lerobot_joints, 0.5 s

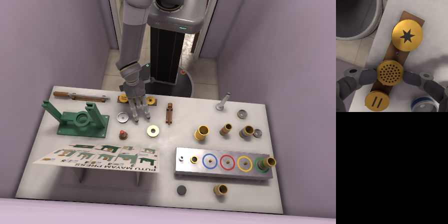R joints 5 43 -9 125 29 20 -76, 464 -75 825, -1 7 -100, 90 44 2, 41, tips 0 -36 159, 30 115 165, 0 28 160, -30 115 165. Torso joints 829. Base. Camera 951 95 1771, -43 0 -90, -17 98 8
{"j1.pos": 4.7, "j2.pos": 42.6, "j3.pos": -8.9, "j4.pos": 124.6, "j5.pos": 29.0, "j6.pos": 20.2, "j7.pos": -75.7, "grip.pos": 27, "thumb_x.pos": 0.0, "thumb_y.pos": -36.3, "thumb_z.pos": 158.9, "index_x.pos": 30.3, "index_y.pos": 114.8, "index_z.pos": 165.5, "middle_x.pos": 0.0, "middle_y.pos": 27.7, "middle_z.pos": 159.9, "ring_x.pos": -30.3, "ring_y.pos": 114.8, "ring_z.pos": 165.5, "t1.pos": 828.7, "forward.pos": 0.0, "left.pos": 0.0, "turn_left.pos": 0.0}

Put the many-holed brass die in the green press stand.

{"j1.pos": 2.2, "j2.pos": 38.1, "j3.pos": -11.9, "j4.pos": 125.9, "j5.pos": 25.6, "j6.pos": 24.4, "j7.pos": -74.4, "grip.pos": 17, "thumb_x.pos": 0.0, "thumb_y.pos": -30.0, "thumb_z.pos": 155.5, "index_x.pos": 30.3, "index_y.pos": 104.7, "index_z.pos": 172.2, "middle_x.pos": 0.0, "middle_y.pos": 18.7, "middle_z.pos": 156.4, "ring_x.pos": -30.3, "ring_y.pos": 104.7, "ring_z.pos": 172.2, "t1.pos": 828.7, "forward.pos": -0.2, "left.pos": 0.0, "turn_left.pos": 0.0}
